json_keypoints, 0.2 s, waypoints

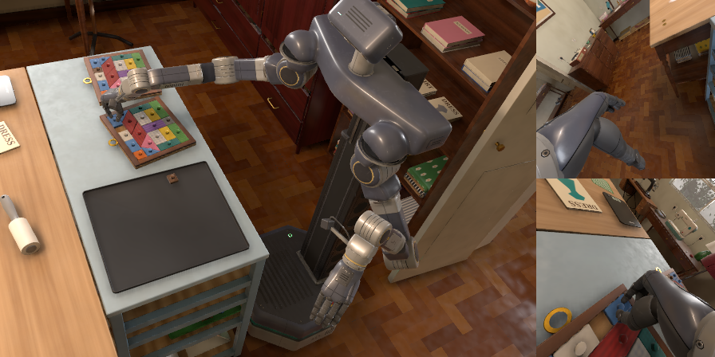R 581 -542 40, 0 0 -100, 56 -83 0, 7, tips 15 31 125, 16 60 126, 6 45 64, -10 42 58, -22 41 52. L 310 419 170, 0 0 -100, -87 -50 0, 96, tips 15 12 123, 21 -106 124, 4 -106 125, -13 -107 122, -28 -104 102. Base. Camera 848 786 1296, -39 -52 -75, -88 46 14
{"right": {"points": [581.2, -541.1, 159.6, 573.5, -530.6, 39.6, 588.5, -552.5, 39.6], "thumb": [15.2, 30.6, 124.5], "index": [15.6, 59.6, 125.8], "middle": [6.3, 44.7, 64.0], "ring": [-9.9, 42.5, 57.6], "little": [-21.8, 41.4, 52.0]}, "left": {"points": [310.2, 419.1, 290.0, 259.5, 390.3, 170.1, 359.9, 448.5, 169.9], "thumb": [15.1, 12.0, 123.1], "index": [21.1, -105.7, 124.2], "middle": [4.0, -106.2, 125.3], "ring": [-12.5, -106.9, 121.5], "little": [-28.1, -104.4, 102.2]}, "base": [0.0, 0.0, 0.000]}

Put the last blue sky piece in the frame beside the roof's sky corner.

{"right": {"points": [579.8, -533.9, 173.7, 570.2, -521.0, 53.6, 588.8, -547.7, 53.7], "thumb": [15.2, 27.4, 124.6], "index": [14.6, 65.6, 125.8], "middle": [6.3, 45.7, 67.0], "ring": [-9.9, 40.5, 60.6], "little": [-21.8, 41.4, 54.0]}, "left": {"points": [310.0, 419.5, 290.0, 259.4, 390.6, 170.1, 359.8, 448.7, 169.8]}, "base": [-0.1, -0.3, 0.000]}
